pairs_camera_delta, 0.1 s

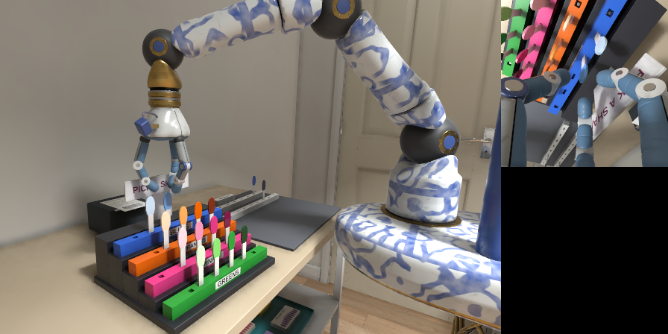R -165 34 595, -2 99 16, -80 -11 60, 32, tips 0 -26 146, 20 12 146, -20 12 146. Base. Camera 325, 3 -98 -18

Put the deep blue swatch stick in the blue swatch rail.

position x=+8 y=-31 z=+17 rotation rx=+0.0 ry=+0.0 rz=-0.1 grip=+3 thumb thumb_x=+0 thumb_y=+0 thumb_z=+1 index index_x=+2 index_y=+1 index_z=+0 middle middle_x=-2 middle_y=+1 middle_z=+0 | base forward=+0 left=+0 turn_left=+0.0
